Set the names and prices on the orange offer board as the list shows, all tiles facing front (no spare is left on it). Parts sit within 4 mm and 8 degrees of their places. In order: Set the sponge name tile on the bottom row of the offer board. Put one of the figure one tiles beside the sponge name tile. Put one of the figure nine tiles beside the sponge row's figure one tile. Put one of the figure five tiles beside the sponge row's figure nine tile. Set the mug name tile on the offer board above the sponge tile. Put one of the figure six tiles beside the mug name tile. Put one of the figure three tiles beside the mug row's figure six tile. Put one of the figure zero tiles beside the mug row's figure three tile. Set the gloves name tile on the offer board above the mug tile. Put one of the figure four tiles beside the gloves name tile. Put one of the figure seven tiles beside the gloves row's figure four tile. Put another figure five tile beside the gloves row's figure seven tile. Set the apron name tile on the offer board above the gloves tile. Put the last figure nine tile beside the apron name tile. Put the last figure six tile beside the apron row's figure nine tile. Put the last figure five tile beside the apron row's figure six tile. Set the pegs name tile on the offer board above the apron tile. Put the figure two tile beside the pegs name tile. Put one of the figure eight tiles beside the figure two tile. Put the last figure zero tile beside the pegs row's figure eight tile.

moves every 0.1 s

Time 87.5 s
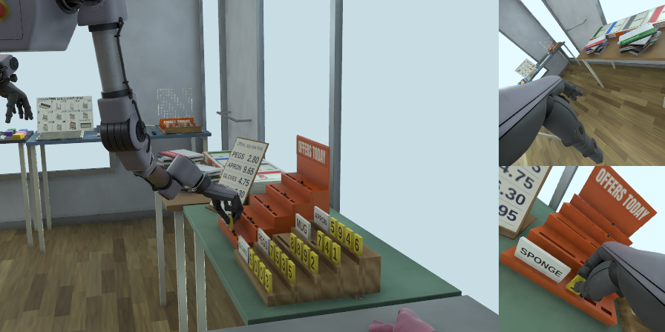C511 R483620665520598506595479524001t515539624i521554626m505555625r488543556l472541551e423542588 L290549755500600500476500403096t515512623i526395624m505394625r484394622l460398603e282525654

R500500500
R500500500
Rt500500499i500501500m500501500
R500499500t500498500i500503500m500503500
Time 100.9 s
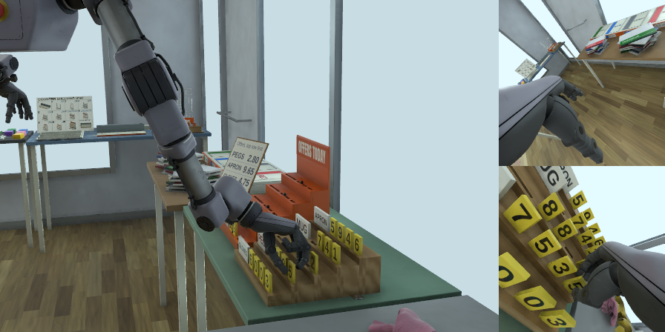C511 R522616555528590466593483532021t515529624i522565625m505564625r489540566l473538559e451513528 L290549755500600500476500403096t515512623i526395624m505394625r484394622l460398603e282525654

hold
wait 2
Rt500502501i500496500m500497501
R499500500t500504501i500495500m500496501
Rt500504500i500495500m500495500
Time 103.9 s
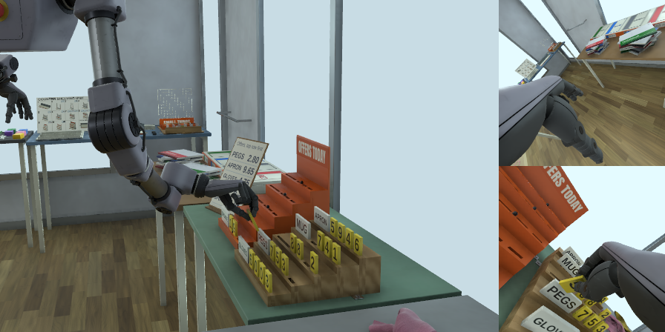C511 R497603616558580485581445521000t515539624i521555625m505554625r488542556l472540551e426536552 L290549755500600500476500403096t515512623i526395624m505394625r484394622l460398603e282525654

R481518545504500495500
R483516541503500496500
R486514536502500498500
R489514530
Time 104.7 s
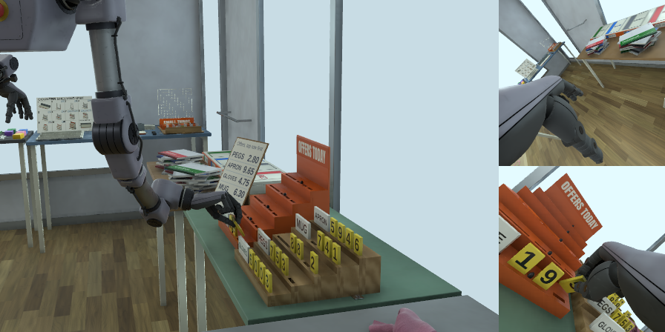C511 R487615641564576489577439518000t515539624i521555625m505554625r488542556l472540551e420542582 L290549755500600500476500403096t515512623i526395624m505394625r484394622l460398603e282525654

hold
hold
hold
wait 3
R497503498
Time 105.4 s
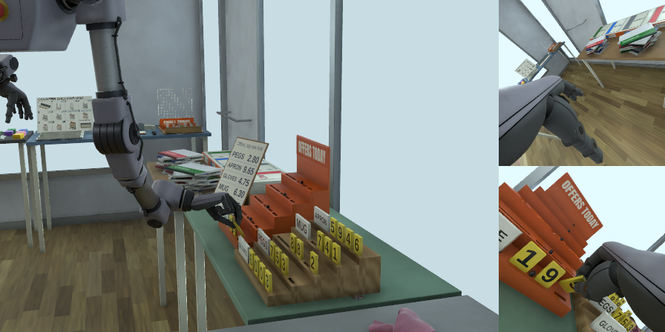C511 R487616640563577489577439518000t515539624i521555625m505554625r488542556l472540551e420542582 L290549755500600500476500403096t515512623i526395624m505394625r484394622l460398603e282525654

R494506497499499500500
R493506496499498500500
R494505496500499501500
R498503497499499504500
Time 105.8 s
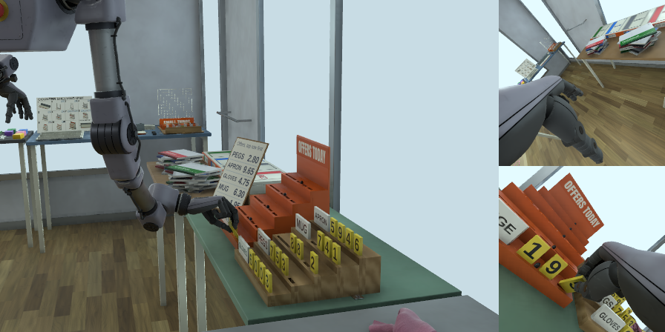C511 R485618639562577489578440520000t515539624i521555625m505554625r488542556l472540551e419542581 L290549755500600500476500403096t515512623i526395624m505394625r484394622l460398603e282525654

R501501498497499508500
R506499500495498513500
R508499502493497516500
R508501504490498515500
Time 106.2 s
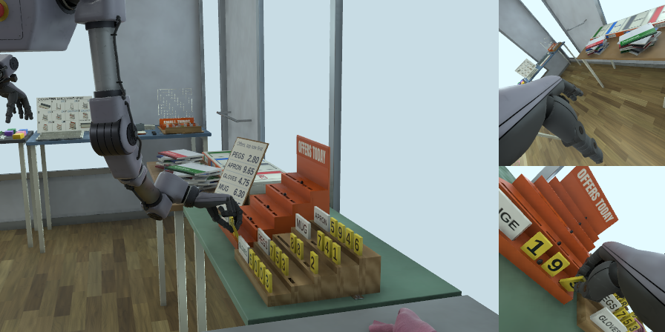C511 R487619639547587484587458527000t515539624i521555625m505554625r488542556l472540551e420542576 L291549755500600500476500403096t515512623i526395624m505394625r484394622l460398603e282525654

R507503507487498514500
R508506508486499514500
R508508506487499513500
R505506504492500508500
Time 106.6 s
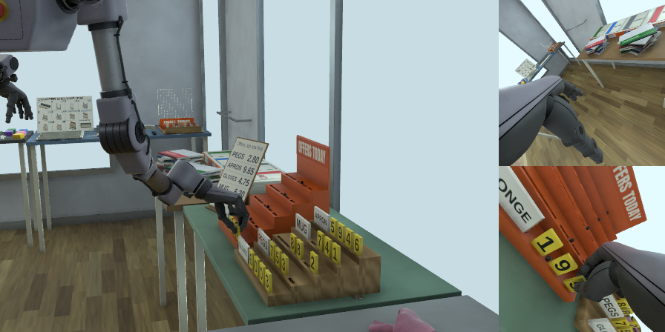C511 R489621642530590468592481534000t515539624i521554625m505554625r488542556l472540551e424542582 L291549755500600500476500403096t515512623i526395624m505394625r484394622l460398603e282525654

hold
hold
R500501500500500500500
hold
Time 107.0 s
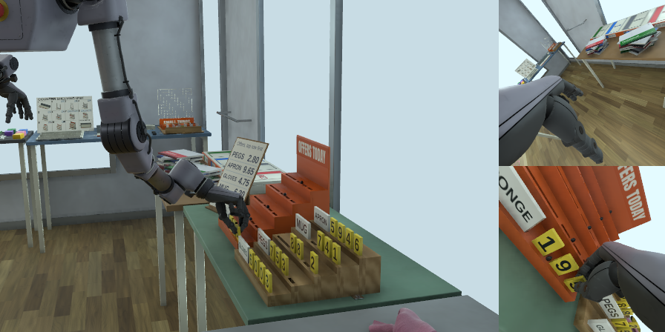C511 R489621642529590467592483534000t515539624i521554625m505554625r488542556l472540551e424542584 L291549755500600500476500403096t515512623i526395624m505394625r484394622l460398603e282525654

hold
R500500500t506531484i499483492m500485492r500501500
Rt502511496i500494498m500495498
Rt500499500i500501500m500501500r500499500
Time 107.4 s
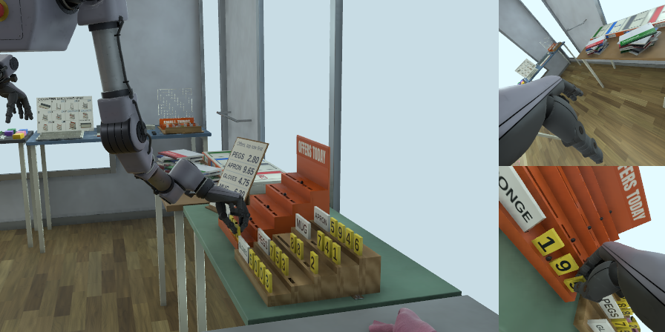C511 R489621642529590467592483534001t515538624i521555625m505554625r488543556l472540551e424542583 L290549755500600500476500403096t515512623i526395624m505394625r484394622l460398603e282525654

R500500500r500499500
Ri500501500
R500499500t500500499i500501500m500501500
Rt500498500i500503500m500503500
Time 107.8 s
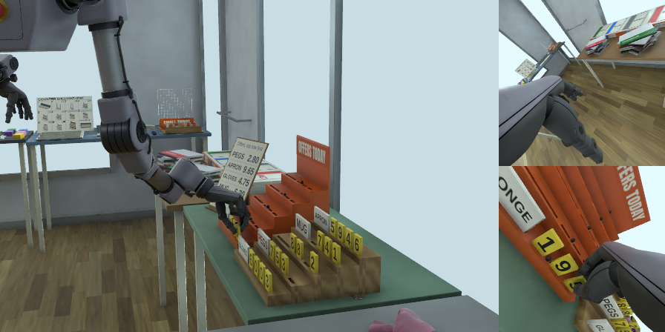C511 R489621642529590467592483534006t515536624i521557625m505556625r488542556l472540551e424542583 L290549755500600500476500403096t515512623i526395624m505394625r484394622l460398603e282525654

R500498500t500494500i501507500m500507500r500499503l500499502
R500493499t500492500i501508500m500508500r500499505l500499504
R501487499t500495500i500505500m500506500r500498506l500499504
R503481499r500499506l500499505
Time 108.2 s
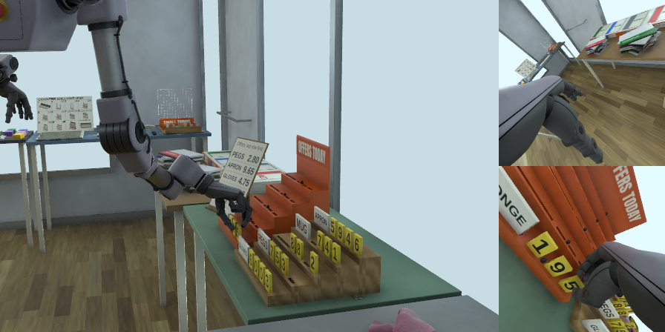C511 R490617641529590467592483534020t515529624i522564625m505564625r489540561l473539555e424542581 L290549755500600500476500403096t515512623i526395624m505394625r484394622l460398603e282525654

R506477497r500500505l500499504
R515480491502500500500l500499504
R525486485504500501500
R534488480507500502500r500500501
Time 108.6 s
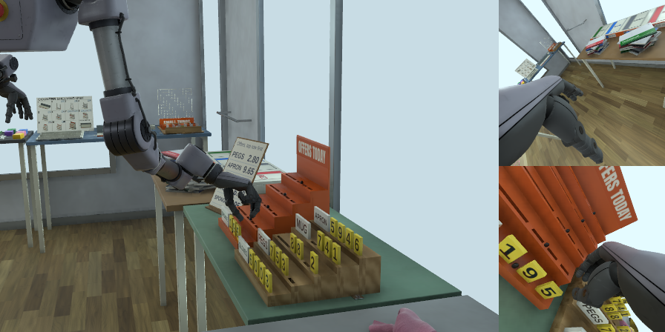C511 R498609637528592471593482534020t515529624i522564625m505564625r489540565l473537559e429541574 L290549755500600500476500403096t515512623i526395624m505394625r484394622l460398603e282525655

R538489477511501503500
R541489475514501503500
R541489475515501504500
R540489475515501504500
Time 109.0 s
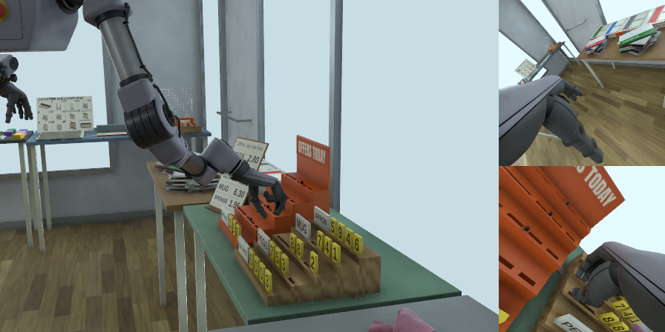C511 R513605628523597488594481529020t515529624i522564625m505564625r489540566l473537559e445534558 L290549755500600500476500403096t515512623i526395624m505394625r484394622l460398603e282525655

R540490475514501503500
R535491478510500503500
R532492481507500502500
R526496485
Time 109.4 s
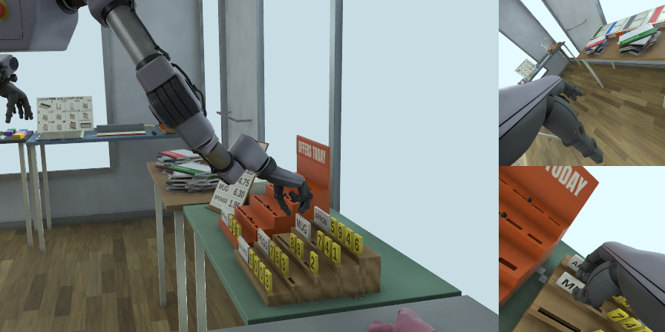C511 R531600618518598504595481525020t515529624i522564625m505564625r489540566l473537559e460521547 L291549755500600500476500403096t515512623i526395624m505394625r484394622l460398603e282525655

R519502489501500500500
R511512493
R504518497
R499517500
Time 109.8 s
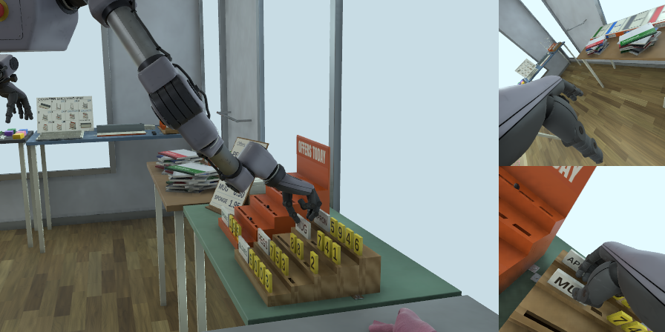C511 R534606616518598505595481525020t515529624i522564625m505565625r489540566l473537559e461522550 L290549755500600500476500403096t515512623i526395624m505394625r484394622l460398603e282525654

R499512501
R501506500
R500502500
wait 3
R499500500t500503500i500496500m500497500
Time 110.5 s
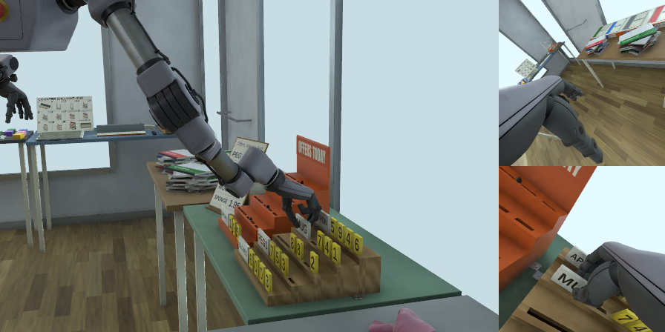C511 R534608616518598505595481525020t515529624i522564625m505565625r489540566l473537559e459524552 L290549755500600500476500403096t515512623i526395624m505394625r484394622l460398603e282525654

Rt500504500i500495500m500495500
Ri500495500
Rt500503500i499495500m500495500
Rt500503500i500495500m500495500
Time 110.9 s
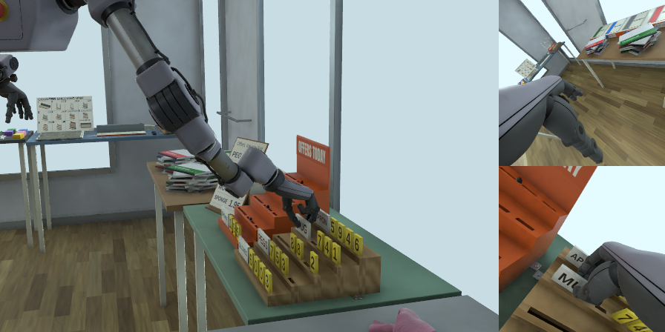C511 R534608616519598505595481525011t515533624i521559625m505559625r489540566l473537559e459524552 L290549755500600500476500403096t515512623i526395624m505394625r484394622l460398603e282525654

Rt500503500i499495500m500495500
Rt500503500i499494500m500495500
R500498500t500504500m500495500
R500493500t500501500i500498499m500499500
